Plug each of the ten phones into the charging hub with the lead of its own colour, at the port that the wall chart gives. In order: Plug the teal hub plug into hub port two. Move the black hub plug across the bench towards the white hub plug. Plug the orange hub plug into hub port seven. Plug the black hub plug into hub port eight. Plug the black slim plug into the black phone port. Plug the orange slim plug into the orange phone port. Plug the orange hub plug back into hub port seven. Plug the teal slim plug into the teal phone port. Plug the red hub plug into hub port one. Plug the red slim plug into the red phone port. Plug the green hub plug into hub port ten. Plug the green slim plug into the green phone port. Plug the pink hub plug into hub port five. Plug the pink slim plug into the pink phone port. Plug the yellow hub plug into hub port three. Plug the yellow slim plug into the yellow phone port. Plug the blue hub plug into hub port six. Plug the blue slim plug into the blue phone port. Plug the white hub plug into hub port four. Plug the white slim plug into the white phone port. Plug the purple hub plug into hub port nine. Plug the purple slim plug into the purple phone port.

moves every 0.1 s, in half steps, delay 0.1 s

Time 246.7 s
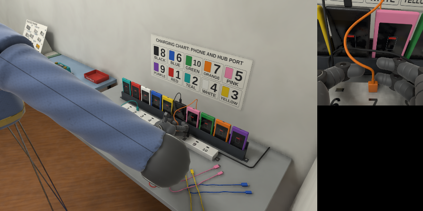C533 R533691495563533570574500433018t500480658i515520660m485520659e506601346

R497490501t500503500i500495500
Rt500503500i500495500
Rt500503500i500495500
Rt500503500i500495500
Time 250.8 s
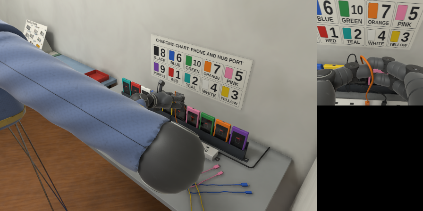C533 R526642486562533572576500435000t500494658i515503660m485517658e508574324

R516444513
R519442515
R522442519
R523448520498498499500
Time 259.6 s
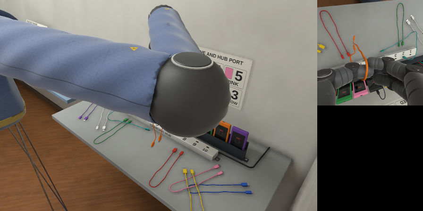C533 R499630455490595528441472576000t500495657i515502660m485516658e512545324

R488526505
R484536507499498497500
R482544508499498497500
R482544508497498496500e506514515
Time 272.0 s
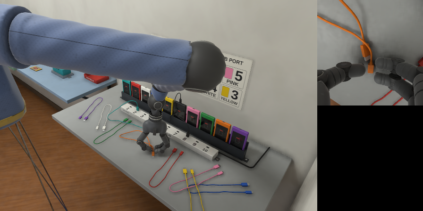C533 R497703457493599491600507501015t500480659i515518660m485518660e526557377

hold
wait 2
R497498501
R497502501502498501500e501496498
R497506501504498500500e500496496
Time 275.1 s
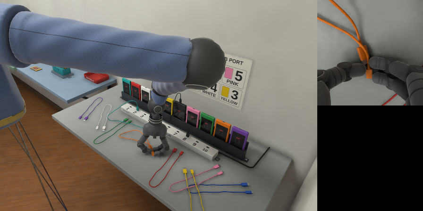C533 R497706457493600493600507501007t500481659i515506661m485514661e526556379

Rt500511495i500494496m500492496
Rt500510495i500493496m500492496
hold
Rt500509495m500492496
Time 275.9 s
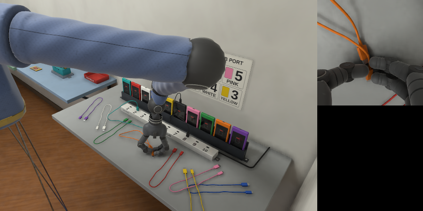C533 R497706457493600493600507502001t500486657i515507661m485513660e526556379

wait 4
R496496500501500503500e501492503
R498494499499500506500t500504499i500497497m500496498e503478511
R498494499t500498501i500505499m500502500e502484508
Rt500495502i500510499m500505500e501496503
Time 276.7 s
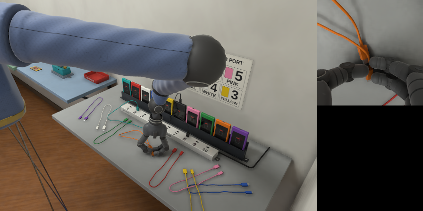C533 R497706457491599493600509502001t500486657i515508661m485513660e526554380

Rt500494502i500509499m500506500
Rt500495501i500507499
Rt500498500i500503500m500502500
Rt500505500i500498500m500498500
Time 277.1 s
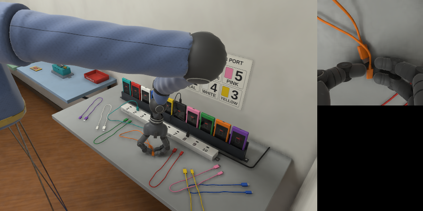C533 R497706457490599493599510501014t500481659i515517660m485518660e526553381

Rt500507500i500496500m500495500
Ri500495500
Rt500504500i500495500m500495500
Rt500498500i500495500m500501500
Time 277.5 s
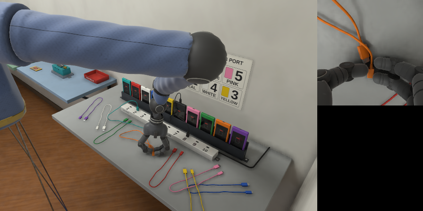C533 R497706457490599493599510501006t500486659i515515660m485515660e526553381

Ri500495500
Ri500495500
Ri500495500
Ri500495500
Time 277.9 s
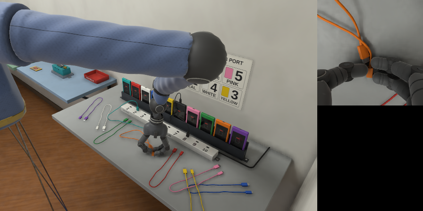C533 R497706457490599493600510501006t500484659i515510660m485516660e526553381

Rt500503499i500499499m500498499
Rt500507497i500497497m500495498
Rt500510495i500494496m500492497
Ri500493495m500493497
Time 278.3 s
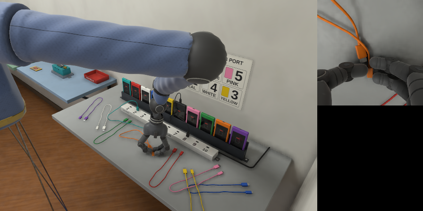C533 R497706457490599493600510501004t500485658i515508661m485515660e526553381

Rt500509495i500492495m500493497
hold
hold
hold
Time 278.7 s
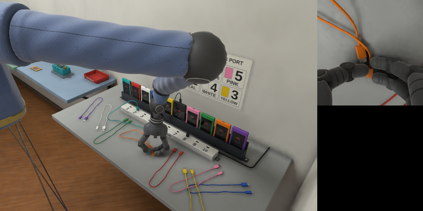C533 R497706457490599493599510501003t500486658i515509661m485514660e526553381

hold
hold
hold
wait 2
R497478501t500510495i500491495m500492497
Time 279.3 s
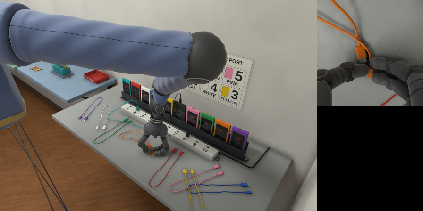C533 R497706457490599493599510501003t500486658i515509661m485514660e526553381

R498456499503500499500t500510494i500490494m500491496
R504422493505502498500
R511400483511508497500t500511494e495446422
R519404478520520493500e488440389
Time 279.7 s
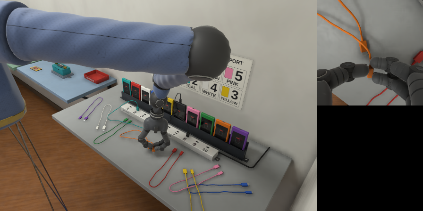C533 R498695456491600495600509501003t500487658i515509661m485514660e526549376

R522426473526534489500
R524440470531542490500
R523450471534548492500
R522456473537552495500
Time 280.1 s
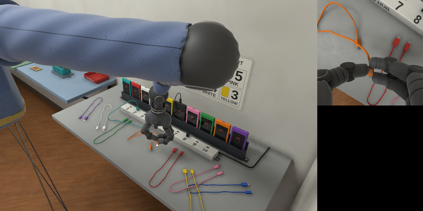C533 R503680451500599516597504477001t500486659i515507660m485514660e522540349

R521460475539556499500
R522462478543558501500t500512492i500492496m500490496
R522464478545562505500
R525468475551566512500
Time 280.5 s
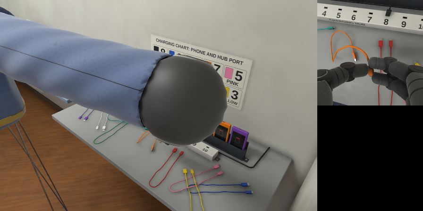C533 R509671447512591540580515443001t500486660i515506660m485514660e510543319

R527470476556566519500
R531474481557566525500
R532478483559566530500
R535484487560564536500
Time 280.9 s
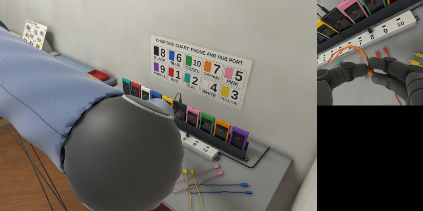C533 R516665444524574562542550424001t500486660i515505660m485514660e494546296

R536486488562560541500
R536490488562556546500
R535490490563554551500
R534492492564550554500
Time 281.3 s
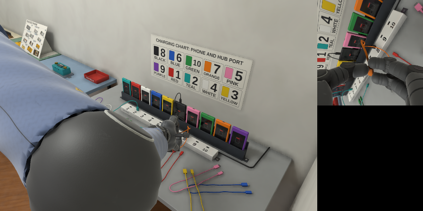C533 R524662441535554577490583446001t500486660i515505660m485513660e488546290

R532494492564546558500
R532494492565542561500
R533494493564540565500e531522535
R532494495565536568500e533520539
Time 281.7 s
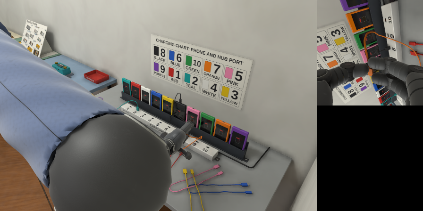C533 R532660439542534584442582495001t500486660i515505660m485513660e491549293

R533490498567532573500e533524543
R530492499565528572500
R530492500562524571500
R529492502561520572500
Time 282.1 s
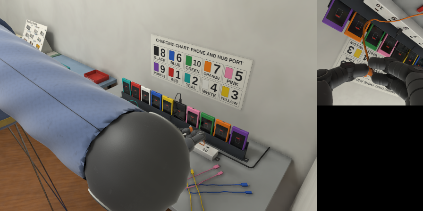C533 R539659439547519586415534539001t500486660i515505660m485513660e497553300

R527490506560518574500
R527492508559516576500e522522535
R525490512560514577500e523524538
R525488516560514577500e519528536
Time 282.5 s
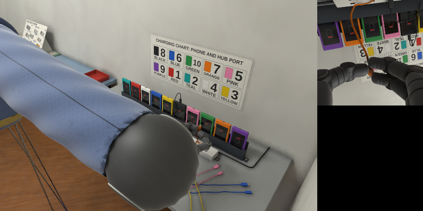C533 R546657440550508586420467550001t500486660i515505660m485513660e500558306

R524490518559512579500e514526528
R523488520559510579500e514522528
R522490519559508579500e512520525
R523490520558506578500e509518521
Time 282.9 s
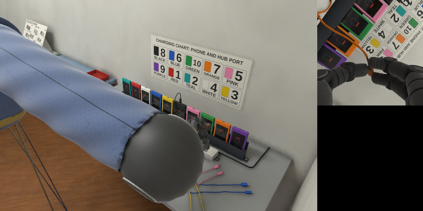C533 R552655444554502584459414528001t500486660i515505660m485513660e503562312

R522488522557506579500e508514518
R523488524557506579500e507512516
R523486524556506581500e505510512
R524488522556506581500e504504509
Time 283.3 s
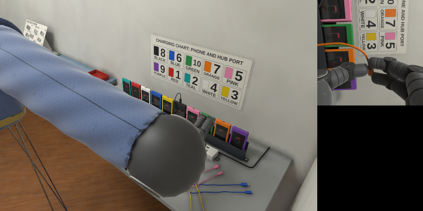C533 R558654448558500582515402489001t500486660i515505660m485513660e505565315

R528486524556506581500e503502506
R528486527551508581500e504494505
R531486531549510582500e504490502
R533488535548510579500e504492505
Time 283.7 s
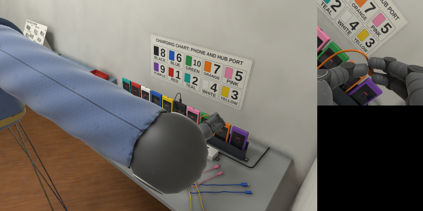C533 R564652454561504579563437455001t500486660i515505660m485513660e506565317

R540494543546512578500
R547500551541514571500e506512515
R549508557527512551500e508524523
R541516550512506527500
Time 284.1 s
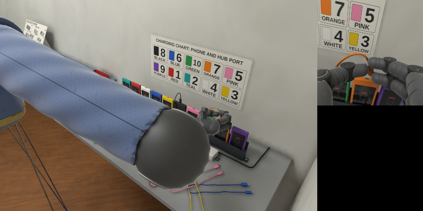C533 R574652463564512576577493437001t500486660i515505660m485513660e507565319

R528512536
R516504520499502502500
hold
Rt500510494i500494497m500493498
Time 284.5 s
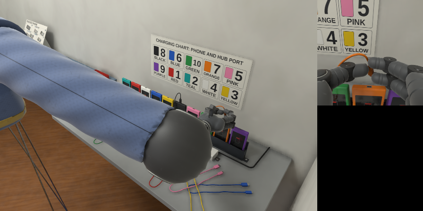C533 R580655470564515575576500435001t500486660i515505660m485513660e509569324

hold
hold
Rm500492497
hold
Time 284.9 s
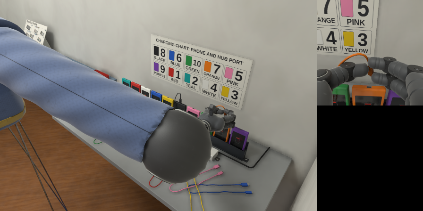C533 R580655470564515575576500435001t500486661i515505660m485513660e509569324

hold
R489488491
R478478481
R459464463
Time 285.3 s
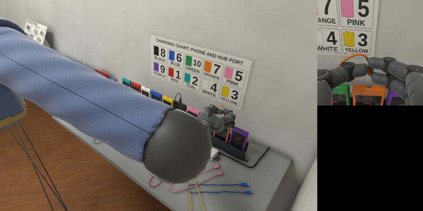C533 R579654469564515575576500435001t500486661i515505660m485513660e509569324

R438456452500498500500
R418458441495494502500t500511493i500494496e464456428
R408470440486490504500t500512492i500493496m500491496e458446422
R400480445475484504500t500513491i500492495m500490496e451436416
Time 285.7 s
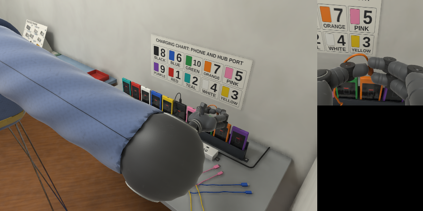C533 R565646458563518576577499436001t500486661i515505660m485513660e503562311

R395488451463480505500t500514491
R396492465457474504500
R399496476452468503500
R405496486451464505500
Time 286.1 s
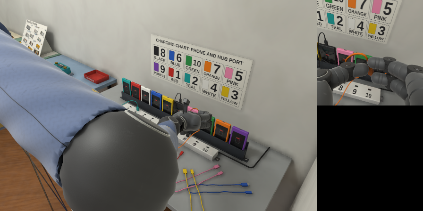C533 R544645449551539577586486450000t500486661i515505660m485513660e493550295

R408496493451462505500
R411498496451460502500
R414500498452458501500
R413502500452456501500
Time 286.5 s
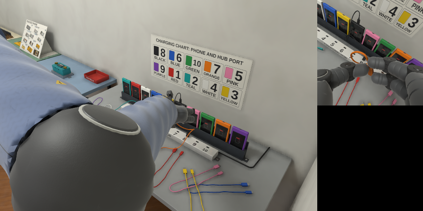C533 R525646447531564570595475481000t500486661i515505660m485513660e487544288

R413506500450454500500
R414516503450452500500
R416526508451450498500
R421540511451448498500e583520610
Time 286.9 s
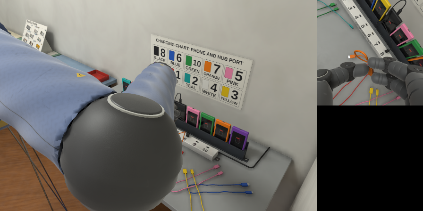C533 R507649447512584552594474521000t500486661i515505660m485513660e494545296

R428550515451450498500
R436556517455454498500
R436558517458456497500
R437560515461458497500
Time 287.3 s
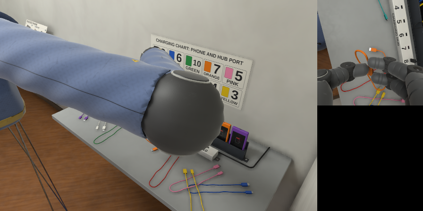C533 R493660449500597526580484558000t500486661i515505660m485513660e510550320

R438564516463462498500
R437570518465466497500
R436580522468468496500
R435592526472472493500
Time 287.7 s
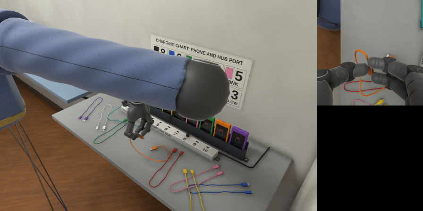C533 R480675451498600502561500579000t500486661i515505660m485513660e522558352

R443598525481480494500e510542647
R453596522489490494500e507506627
R469584515496496495500e503496593
R482568508499500497500e497512551
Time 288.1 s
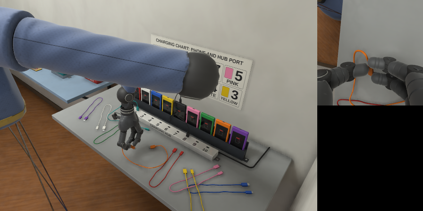C533 R470695456502599489551508586000t500486661i515505660m485513660e525566383

R489546503501500498500
R493528501
Rt500513491
R497504501
